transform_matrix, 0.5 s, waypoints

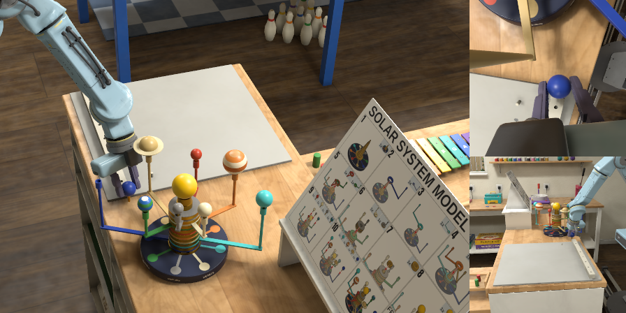R 519 14 50, 12 -35 -93, -94 -34 0, 32. Base. Camera 239 -1226 1236, 29 70 -66, 94 -35 4
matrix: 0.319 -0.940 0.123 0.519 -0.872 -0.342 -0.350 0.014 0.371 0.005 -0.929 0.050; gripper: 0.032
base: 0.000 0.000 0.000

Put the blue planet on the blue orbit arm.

matrix: 0.320 -0.936 0.149 0.404 -0.872 -0.353 -0.341 -0.022 0.371 -0.020 -0.928 0.140; gripper: 0.000
